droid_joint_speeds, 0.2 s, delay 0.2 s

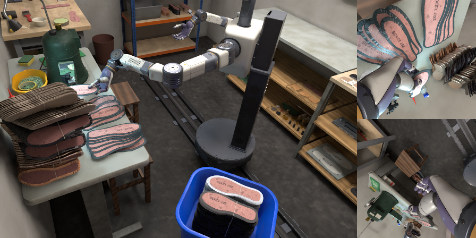R joints 43 60 -38 121 -101 54 -14, 549 -146 913, 53 85 2, 13 -6 -99, 47, tips 15 16 124, 21 78 125, 4 77 125, -12 78 122, -27 80 110. L joints 80 65 -81 72 -152 85 79, 581 709 918, 30 95 8, 11 -12 99, 0, tips 16 -38 124, 22 -54 126, 5 -52 124, -12 -49 122, -28 -50 110. Torso joints 536. Base. Camera -250 1540 1706, 30 -70 -65, -90 -44 6

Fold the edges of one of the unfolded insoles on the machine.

[0.00, 0.00, 0.00, 0.00, 0.00, 0.00, 0.00, 0.51, 0.000, 0.000, 0.000, 0.000, 0.000, 0.000, 0.000, 0.000, 0.000, 0.000, 0.000, 0.000, 0.000, 0.000, 0.000, 0.00, 0.00, 0.00, 0.00, 0.00, 0.00, 0.00, 1.00, 0.000, 0.000, 0.000, 0.000, 0.000, 0.000, 0.000, 0.000, 0.000, 0.000, 0.000, 0.000, 0.000, 0.000, 0.000, 0.000, 0.000, 0.000, 0.00]
